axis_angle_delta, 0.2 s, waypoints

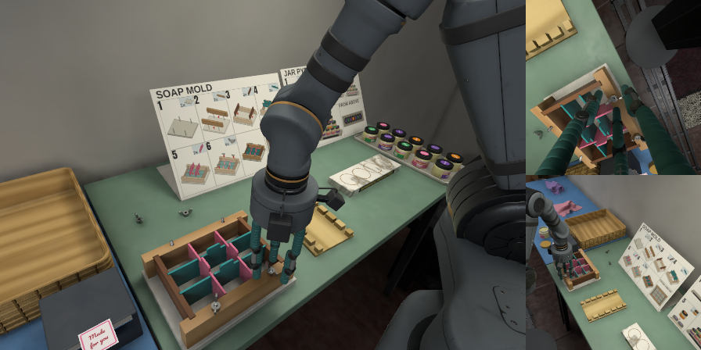R 363 -43 85, 0 1 -100, -100 -8 0, 44. Base. Camera 163 255 539, 52 -64 -57, -74 -67 8

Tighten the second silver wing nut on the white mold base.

rotation: -0.01 -0.01 1.00 54.2
base: 0.0 0.0 0.0
